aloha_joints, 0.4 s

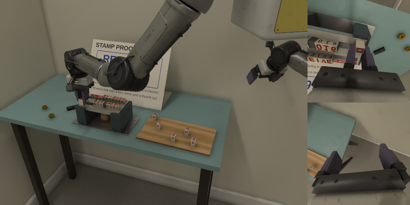R joints -33 1 -24 134 -24 -69 20, 262 -120 961, 57 0 -82, 0 -100 0, 94. L joints 11 31 21 65 23 -88 -58, 402 610 877, 0 1 -100, 47 88 0, 18. Torso joints 536. Base. Camera -592 498 1422, 84 -17 -52, -20 -98 0
[0.187, 0.536, 0.375, 1.137, 0.405, -1.538, -1.017, 0.20, -0.583, 0.026, -0.423, 2.330, -0.414, -1.197, 0.350, 1.00, 0.536, 0.000, 0.000, 0.000]

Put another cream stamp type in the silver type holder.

[0.179, 0.541, 0.385, 1.192, 0.409, -1.588, -0.987, 0.14, -0.584, 0.026, -0.423, 2.331, -0.414, -1.197, 0.350, 1.00, 0.537, 0.000, 0.000, 0.000]
